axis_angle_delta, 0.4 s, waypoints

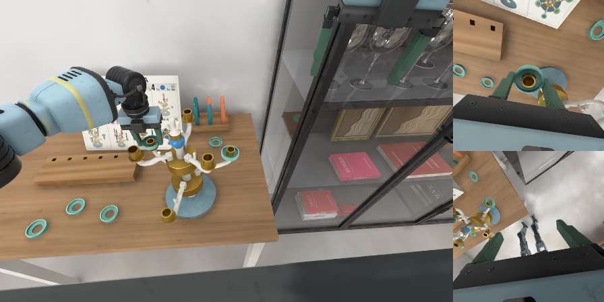R 430 -240 502, 0 -1 -100, -33 -94 1, 110. L 608 204 188, 0 0 -100, 0 -100 0, 56. Base. Camera 130 -6 668, 65 -5 -75, -8 -100 0

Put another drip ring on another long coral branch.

left position: 0.0 0.0 -1.0; gripper: 5.1
base: 0.0 0.0 0.0
